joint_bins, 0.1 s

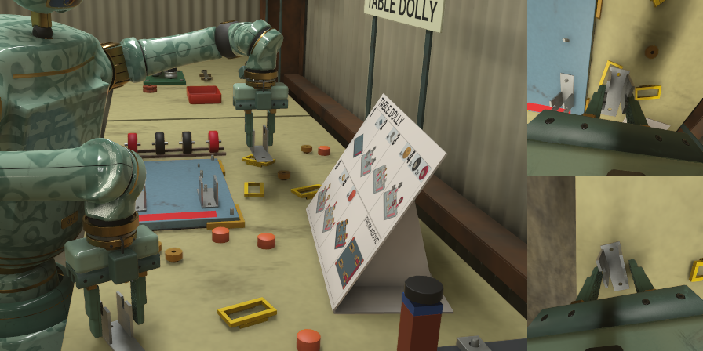R joints 104 67 -89 95 -126 109 -151, 535 -411 30, 0 0 -100, 60 80 0, 49. L joints 119 42 -92 104 140 -117 41, 523 194 121, 0 1 -100, 87 50 0, 34. Torso joints 188. Base. Camera 954 -1043 495, -30 89 -33, 94 33 2

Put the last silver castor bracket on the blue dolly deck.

127 128 128 128 128 127 128 113 128 128 128 128 128 128 128 54 128 128 128 128
